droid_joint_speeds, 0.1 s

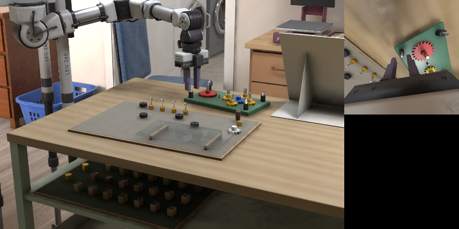R joints -90 101 94 83 79 86 -1, 635 434 62, 3 1 -100, -14 99 0, 28. Torso joints 606. Base. Camera 2261 -522 604, -83 45 -32, 48 88 -1

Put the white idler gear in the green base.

[0.39, -0.03, -0.09, -0.28, 0.14, -0.36, -0.26, 0.75, 0.000, 0.000, 0.000, 0.00]
